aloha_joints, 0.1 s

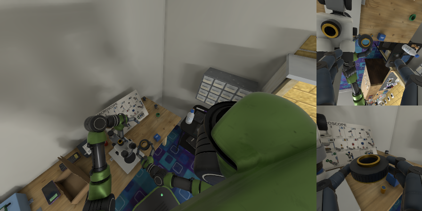R joints -34 -30 94 42 26 47, 429 -166 902, 92 -39 -2, -38 -91 14, 71, tips 0 -44 145, 12 44 146, -12 43 146. L joints -28 20 111 42 -90 158, 473 -120 1104, -13 -31 -94, 34 -90 25, 113, tips 0 66 145, 12 -65 147, -12 -64 147. Torso joints 702. Base. Camera 97 -48 1707, 55 -40 -73, -59 -81 0
[-0.481, 0.342, 1.938, 0.734, -1.563, 2.754, 0.90, 0.000, 0.066, 0.145, 0.012, -0.065, 0.147, -0.012, -0.064, 0.147, -0.595, -0.519, 1.639, 0.738, 0.449, 0.816, 0.56, 0.000, -0.044, 0.145, 0.012, 0.044, 0.146, -0.012, 0.043, 0.146, 0.702, 0.000, 0.000, 0.000]

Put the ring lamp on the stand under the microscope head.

[-0.542, 0.206, 2.189, 0.486, -1.600, 2.616, 0.90, 0.000, 0.066, 0.145, 0.012, -0.065, 0.147, -0.012, -0.064, 0.147, -0.717, -0.500, 1.550, 0.518, 0.443, 1.042, 0.44, 0.000, -0.014, 0.139, 0.012, 0.019, 0.142, -0.012, 0.021, 0.143, 0.702, 0.000, 0.000, 0.000]
